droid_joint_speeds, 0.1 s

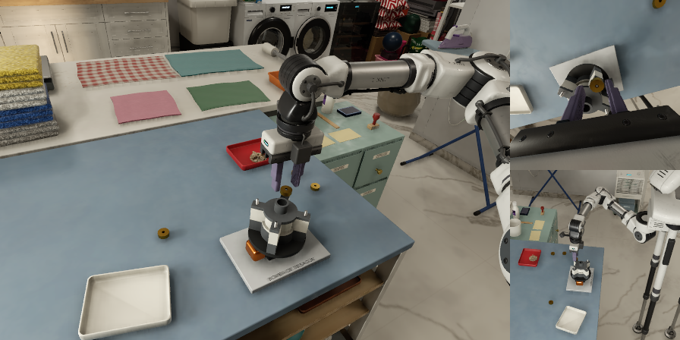R joints 40 104 -82 119 -73 90 82, 624 151 158, -1 0 -100, -4 -100 0, 36. Torso joints 679. Base. Camera 189 476 582, 70 -40 -60, -45 -89 7

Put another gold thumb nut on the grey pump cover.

[-0.57, -0.05, -0.01, -0.47, -0.08, 0.14, -1.23, 0.64, 0.000, 0.000, 0.000, 0.00]
